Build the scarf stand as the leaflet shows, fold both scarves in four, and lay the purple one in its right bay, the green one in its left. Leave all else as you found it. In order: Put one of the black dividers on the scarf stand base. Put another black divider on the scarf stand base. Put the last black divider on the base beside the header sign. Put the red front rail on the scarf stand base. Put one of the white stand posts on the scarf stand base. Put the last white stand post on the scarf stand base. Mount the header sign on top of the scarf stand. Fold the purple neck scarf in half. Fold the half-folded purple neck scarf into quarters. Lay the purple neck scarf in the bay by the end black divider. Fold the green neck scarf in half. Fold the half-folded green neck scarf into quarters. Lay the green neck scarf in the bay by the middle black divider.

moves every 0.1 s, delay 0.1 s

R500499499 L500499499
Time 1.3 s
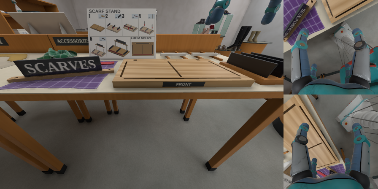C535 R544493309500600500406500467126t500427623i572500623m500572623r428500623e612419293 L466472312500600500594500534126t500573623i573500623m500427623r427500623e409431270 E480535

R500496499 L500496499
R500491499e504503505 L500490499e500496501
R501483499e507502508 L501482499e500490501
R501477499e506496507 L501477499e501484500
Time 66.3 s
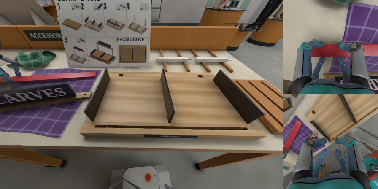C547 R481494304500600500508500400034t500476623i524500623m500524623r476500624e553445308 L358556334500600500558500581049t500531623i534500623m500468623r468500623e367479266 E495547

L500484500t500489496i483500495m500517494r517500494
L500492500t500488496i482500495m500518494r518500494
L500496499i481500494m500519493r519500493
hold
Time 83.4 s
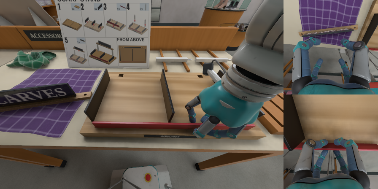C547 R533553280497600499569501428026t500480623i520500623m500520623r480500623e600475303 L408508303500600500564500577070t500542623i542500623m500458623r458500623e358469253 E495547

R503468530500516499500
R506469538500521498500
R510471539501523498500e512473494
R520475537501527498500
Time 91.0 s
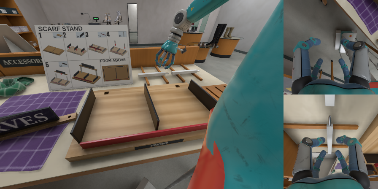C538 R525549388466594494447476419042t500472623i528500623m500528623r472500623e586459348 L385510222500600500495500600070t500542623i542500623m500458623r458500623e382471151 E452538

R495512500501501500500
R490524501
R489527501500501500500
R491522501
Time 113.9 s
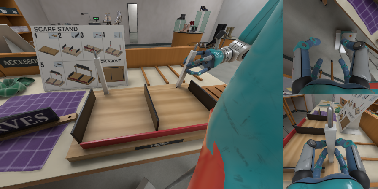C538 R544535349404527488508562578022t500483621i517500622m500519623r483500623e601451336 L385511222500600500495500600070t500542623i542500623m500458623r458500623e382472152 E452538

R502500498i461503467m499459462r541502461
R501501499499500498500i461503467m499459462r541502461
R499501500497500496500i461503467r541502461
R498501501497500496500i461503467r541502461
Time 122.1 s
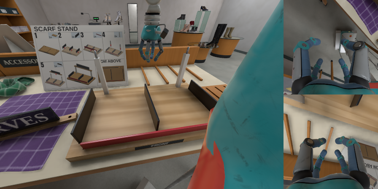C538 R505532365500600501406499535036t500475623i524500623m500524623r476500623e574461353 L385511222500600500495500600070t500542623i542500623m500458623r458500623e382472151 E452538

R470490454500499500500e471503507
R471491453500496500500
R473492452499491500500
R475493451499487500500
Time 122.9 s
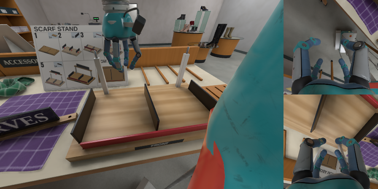C538 R481525324500600501401500511036t500475623i524500623m500524623r476500623e545466357 L385510222500600500495500600070t500542623i542500623m500458623r458500623e382471152 E452538

R485495466500490500500e466500494
R492497480499494500500
R497499491
hold
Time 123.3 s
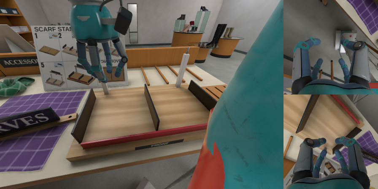C538 R474524309500600501400500495036t500475623i524500623m500524623r476500623e530467355 L385511222500600500495500600070t500542623i542500623m500458623r458500623e382472152 E452538

hold
hold
R501498500 B500500501
B500500506
B500500516
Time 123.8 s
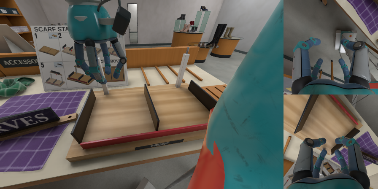C538 R474524308500600500400500495036t500475623i524500623m500524623r476500623e530468354 L385511222500600500495500600070t500542623i542500623m500458623r458500623e382472151 E452538

B500500528
B500501538
R500499499 L501499498 B500502546
B500503554
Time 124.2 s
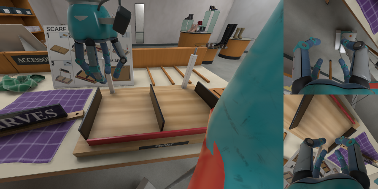C538 R474524308500600500400500495036t500475623i524500623m500524623r476500623e530468355 L385511222500600500495500600070t500542623i542500623m500458623r458500623e382472152 E452538

L500499499 B500505562
R500499499 B500507568
B500509573
L500499499 B500511576
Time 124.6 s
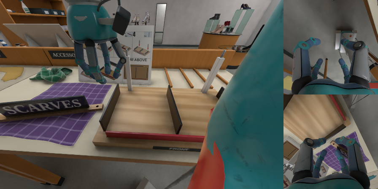C538 R474524308500600500400500495036t500475623i524500623m500524623r476500623e526468355 L385511222500600500495500600070t500542623i542500623m500458623r458500623e384472148 E452538

B500513576
B500516574
R500498499 B500519572
B500521570
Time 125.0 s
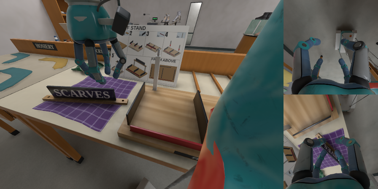C538 R474524308500600500400500495036t500475623i524500623m500524623r476500623e529468355 L385511222500600500495500600070t500542623i542500623m500458623r458500623e382471151 E452538

L499499500 B499524565
R500499500 B498526559
B498529553
B498531549
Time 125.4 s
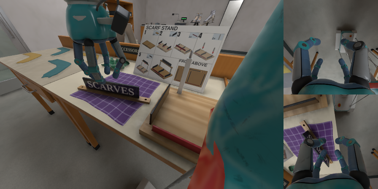C538 R474524308500600500400500495036t500475623i524500623m500524623r476500623e529468354 L384511222500600500495500600070t500542623i542500623m500458623r458500623e382471151 E452538

B497533540
B496535527
L502498501 B496536522
B496537517
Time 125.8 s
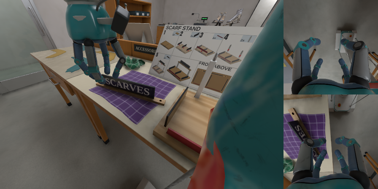C538 R474524308500600500400500495036t500475623i524500623m500524623r476500623e530468354 L385511222500600500495500600070t500542623i542500623m500458623r458500623e383471151 E452538

R501499499 B498538508
B504538506
B516539498
B528539488
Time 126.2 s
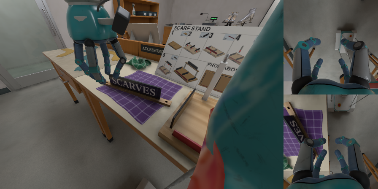C538 R474524308500600500400500495036t500475623i524500623m500524623r476500623e527468355 L385511222500600500495500600070t500542623i542500623m500458623r458500623e382472151 E452538

B538538486
B547537487
L501499500 B555536487
R501498499 B561535488
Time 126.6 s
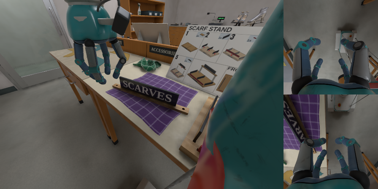C538 R474524308500600500400500495036t500475623i524500623m500524623r476500623e530468354 L385511222500600500495500600070t500542623i542500623m500458623r458500623e382472151 E452538

B565535488
B567534489
B565533489
B563533488
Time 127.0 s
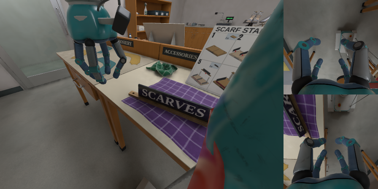C538 R474524308500600500400500495036t500475623i524500623m500524623r476500623e530468354 L385511222500600500495500600070t500542623i542500623m500458623r458500623e382472151 E452538

L501498499 B557532486
B549532485
B541532483
B530532481
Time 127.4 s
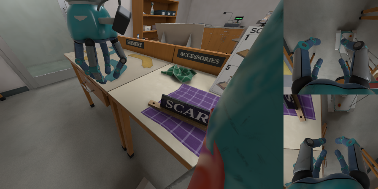C538 R474524308500600500400500495036t500475623i524500623m500524623r476500623e530467354 L385511222500600500495500600070t500542623i542500623m500458623r458500623e383471151 E452538

B519532480
hold
B504532473
B502530481
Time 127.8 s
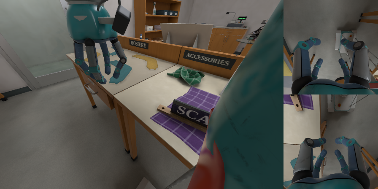C538 R474524308500600500400500495036t500475623i524500623m500524623r476500623e533467353 L385511222500600500495500600070t500542623i542500623m500458623r458500623e381471153 E452538

B501530481
B501529476
B501528475
B502527467
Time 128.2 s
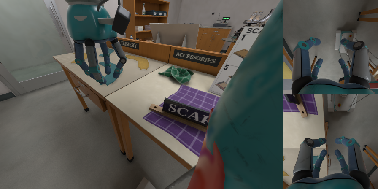C538 R474524308500600500400500495036t500475623i524500623m500524623r476500623e530468354 L385511222500600500495500600070t500542623i542500623m500458623r458500623e382472151 E452538

R501499500 L501499500 B502526460
L500499501 B502525451
B501524445
B501522441
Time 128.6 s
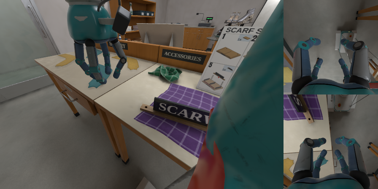C538 R474524308500600500400500495036t500475623i524500623m500524623r476500623e530468355 L385511223500600500495500600070t500542623i542500623m500458623r458500623e382472152 E452538

B501520439
R500499500 B500518433
R501499501 L501499501 B500517427
B500514426
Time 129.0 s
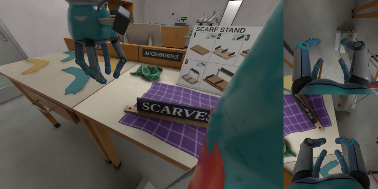C538 R474524308500600500400500495036t500475623i524500623m500524623r476500623e534468354 L385511223500600500495500600070t500542623i542500623m500458623r458500623e380472155 E452538

L500499500 B500511423
B500509417
R501499500 B500507415
B501504414
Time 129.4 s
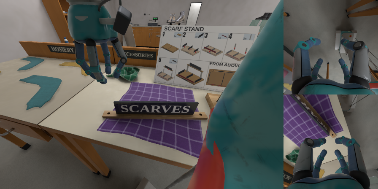C538 R474524308500600500400500495036t500475623i524500623m500524623r476500623e530468355 L385511223500600500495500600070t500542623i542500623m500458623r458500623e382472152 E452538

R501499500 B501501416
B502498414
L501499501 B502496413
B503493415
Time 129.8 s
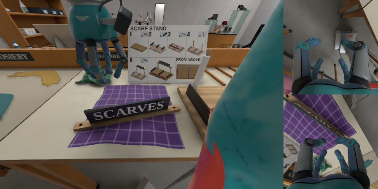C538 R475524308500600500400500495036t500475623i524500623m500524623r476500623e530468355 L385511223500600500495500600070t500542623i542500623m500458623r458500623e382472152 E452538

B504490417
B504488420
B503486424
B503483429
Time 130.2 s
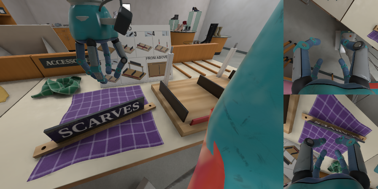C538 R475524308500600500400500495036t500475623i524500623m500524623r476500623e530468355 L385511223500600500495500600070t500542623i542500623m500458623r458500623e382472152 E452538

B503480438
B502478440
B501475445
B500473446
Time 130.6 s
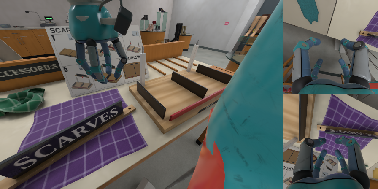C538 R475524308500600500400500495036t500475623i524500623m500524623r476500623e530468355 L385511223500600500495500600070t500542623i542500623m500458623r458500623e382472152 E452538

L501498499 B499471452
B499469456
B499467459
B498464467
